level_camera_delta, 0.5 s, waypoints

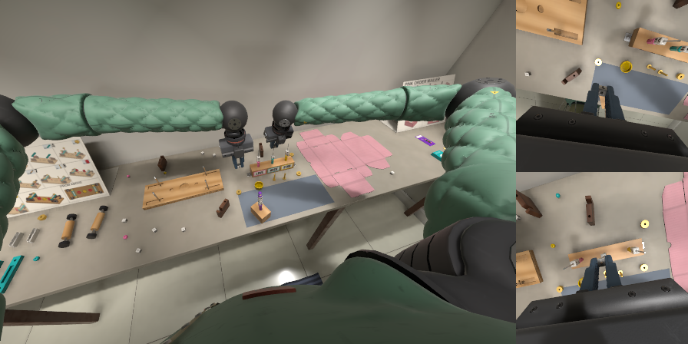R 75 522 611, -9 95 31, 96 0 29, 13. L -74 489 457, 0 100 0, 95 0 30, 13. Base. Head -17 49. Camera 695, 0 76 65, 100 0 0

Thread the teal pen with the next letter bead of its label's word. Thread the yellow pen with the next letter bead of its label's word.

R500511500500500500495 L500500500500500500495 B500500500 E500500
